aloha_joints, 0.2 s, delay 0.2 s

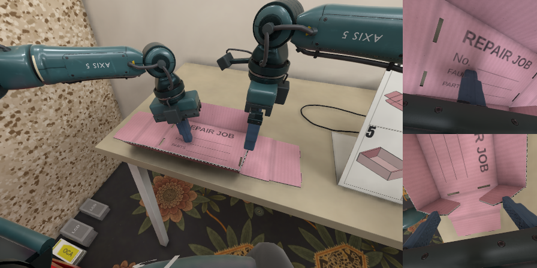R joints 108 10 -98 83 -72 88 -18, 461 11 88, 0 0 -100, 100 -3 0, 110. L joints 99 50 -100 104 -76 73 -118, 455 172 15, 0 -26 -97, 18 -95 26, 0. Torso joints 254. Base. Head 17 42. Camera 107 24 369, 71 22 -67, 30 -95 0
[1.724, 0.874, -1.750, 1.817, -1.324, 1.280, -2.057, 0.00, 1.883, 0.181, -1.716, 1.443, -1.256, 1.529, -0.309, 1.00, 0.254, 0.000, 0.000, 0.000, 0.303, 0.741]

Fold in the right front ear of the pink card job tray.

[1.728, 0.876, -1.751, 1.819, -1.319, 1.295, -2.056, 0.00, 1.869, 0.180, -1.723, 1.447, -1.267, 1.516, -0.305, 0.76, 0.254, 0.000, 0.000, 0.000, 0.303, 0.741]
